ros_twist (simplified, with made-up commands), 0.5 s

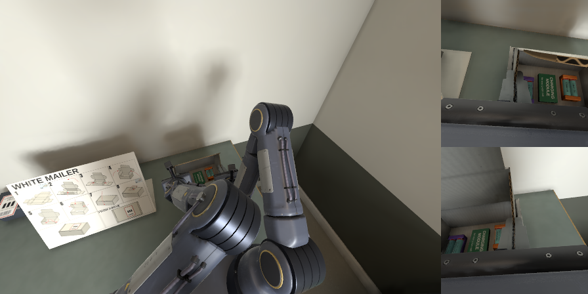R 501 -196 120, 93 -2 -36, -3 -100 -2, 2. L 516 9 135, 77 1 -63, 3 -100 2, 2. Base. Camera 48 -30 789, 64 -23 -73, -34 -94 0

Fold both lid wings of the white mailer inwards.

right_twist: {linear: {x: -0.001, y: 0.001, z: 0.000}, angular: {x: 0.01, y: 0.00, z: 0.02}}
right_gripper: {position: 0.000}
left_twist: {linear: {x: -0.001, y: 0.002, z: 0.001}, angular: {x: 0.00, y: -0.01, z: 0.00}}
left_gripper: {position: 0.026}
cmd_vel: {linear: {x: 0.000, y: 0.000}, angular: {z: 0.000}}
